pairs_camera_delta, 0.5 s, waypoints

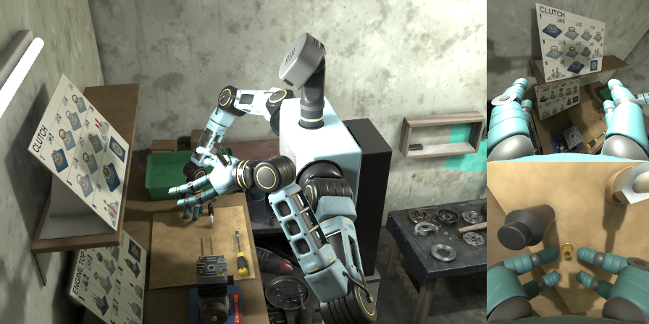R -193 219 2035, -6 82 56, -20 54 -81, 21, tips 19 -19 109, 19 18 109, -19 19 109, -19 -18 109. L -115 32 1166, -81 4 58, 40 -69 60, 112, tips 19 66 131, 19 -66 131, -19 -66 131, -19 66 131. Base. Camera 1305, -3 -83 -55

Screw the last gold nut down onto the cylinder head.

R: position x=+0 y=+0 z=+0 grip=-10 thumb thumb_x=+0 thumb_y=+5 thumb_z=+0 index index_x=+0 index_y=-5 index_z=+0 middle middle_x=+0 middle_y=-5 middle_z=+0 ring ring_x=+0 ring_y=+5 ring_z=+0 | L: position x=+0 y=+0 z=+0 | base forward=+0 left=+0 turn_left=+0.0
